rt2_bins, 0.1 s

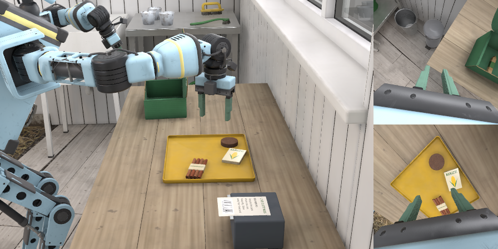R 521 -588 133, -1 1 -100, 54 -84 -1, 73. L 537 155 144, 45 -8 -89, -18 -98 -1, 30. Base. Camera -194 -1694 669, 45 80 -40, 87 -50 -3

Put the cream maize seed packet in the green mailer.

0 133 115 127 127 127 130 85 128 128 128 128 128 128 185 128 128 128
